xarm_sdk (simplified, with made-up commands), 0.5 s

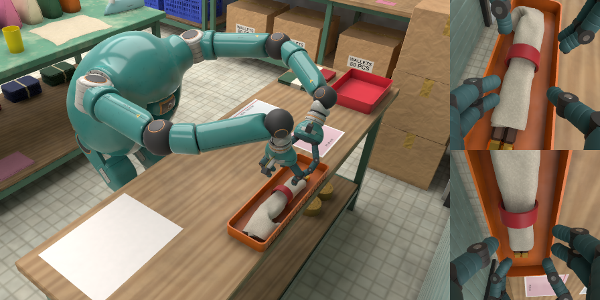R 663 -51 111, -2 33 -95, -100 -1 2, 59, tips 0 -39 146, 12 38 147, -12 38 147. L 662 28 91, 2 -70 -72, -98 -14 11, 52, tips 0 33 146, 12 -35 147, -12 -37 147. Base. Camera 1033 -882 867, -45 66 -60, 81 59 3
right.set_servo_cartesian([663.2, -50.6, 110.5, 179.0, 19.0, -89.6])
right.set_gripper_position(400)
right.move_thumb(0.0, -38.6, 145.7)
right.move_index(11.5, 38.1, 146.9)
right.move_middle(-11.5, 37.7, 146.9)
left.set_servo_cartesian([661.5, 28.1, 91.4, 171.3, -43.5, -76.1])
left.set_gripper_position(351)
left.move_thumb(0.0, 33.3, 145.7)
left.move_index(11.5, -35.1, 146.6)
left.move_middle(-11.5, -36.5, 146.7)
base.move(0.0, 0.0, 0.0)

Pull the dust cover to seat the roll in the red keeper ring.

right.set_servo_cartesian([662.8, -15.8, 96.8, 179.2, 19.2, -89.7])
right.set_gripper_position(401)
right.move_thumb(0.0, -38.1, 145.7)
right.move_index(11.5, 38.4, 147.0)
right.move_middle(-11.5, 38.0, 146.9)
left.set_servo_cartesian([661.3, 121.8, 89.8, 171.7, -15.7, -58.9])
left.set_gripper_position(229)
left.move_thumb(0.0, 23.0, 145.7)
left.move_index(11.5, -25.9, 146.7)
left.move_middle(-11.5, -27.3, 146.8)
